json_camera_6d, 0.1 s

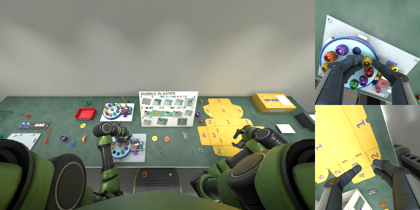R 481 219 645, 0 58 81, -34 76 -55, 26, tips 0 -23 146, 12 21 147, -12 21 147. L -233 247 761, -3 59 81, 95 -24 21, 19, tips 0 19 146, 12 -18 147, -12 -17 147. Base. Head 0 54. Camera 1565, 0 -58 -81
{"right": {"position": [0.481, 0.219, 0.645], "rotation": [0.941, 0.274, -0.198, -0.338, 0.765, -0.549], "gripper": 0.026, "thumb": [0.000, -0.023, 0.146], "index": [0.012, 0.021, 0.147], "middle": [-0.012, 0.021, 0.147]}, "left": {"position": [-0.233, 0.247, 0.761], "rotation": [-0.321, -0.769, 0.552, 0.947, -0.244, 0.211], "gripper": 0.019, "thumb": [0.000, 0.019, 0.146], "index": [0.012, -0.018, 0.147], "middle": [-0.012, -0.017, 0.147]}, "base": [0.000, 0.000, 0.000], "head": [0.000, 0.950]}

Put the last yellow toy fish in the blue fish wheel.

{"right": {"position": [0.481, 0.220, 0.645], "rotation": [0.941, 0.274, -0.198, -0.338, 0.765, -0.549], "gripper": 0.026, "thumb": [0.000, -0.023, 0.146], "index": [0.012, 0.020, 0.147], "middle": [-0.012, 0.021, 0.147]}, "left": {"position": [-0.233, 0.247, 0.761], "rotation": [-0.321, -0.770, 0.552, 0.947, -0.244, 0.211], "gripper": 0.022, "thumb": [0.000, 0.021, 0.146], "index": [0.012, -0.020, 0.147], "middle": [-0.012, -0.019, 0.147]}, "base": [0.000, 0.000, 0.000], "head": [-0.001, 0.949]}
